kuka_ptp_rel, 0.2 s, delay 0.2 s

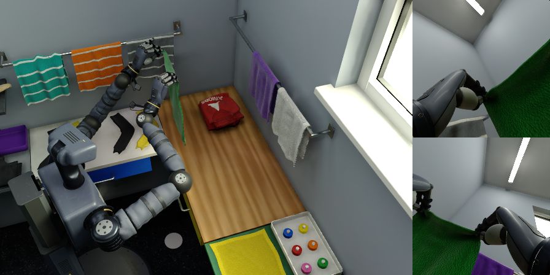R joints 97 0 -73 89 -24 -66 79, 597 163 1290, 96 26 -3, 1 9 100, 0, tips 15 43 125, 22 52 126, 4 50 125, -12 47 121, -28 49 109. L joints 60 46 -14 101 8 -28 40, 654 358 1290, 100 -1 -3, -3 0 -100, 0, tips 16 -40 124, 22 -50 126, 5 -47 126, -12 -46 122, -28 -88 110. Torso joints 550. Base. Camera -78 -1086 2397, 39 57 -73, 82 -57 -1

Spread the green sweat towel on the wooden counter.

R: PTP_REL {A1 -1.35, A2 0.24, A3 -0.92, A4 0.76, A5 -1.54, A6 -0.55, A7 0.82}
L: PTP_REL {A1 -2.70, A2 -0.52, A3 1.35, A4 0.77, A5 -1.44, A6 1.00, A7 0.49}
SET_torso({t1 12.5})
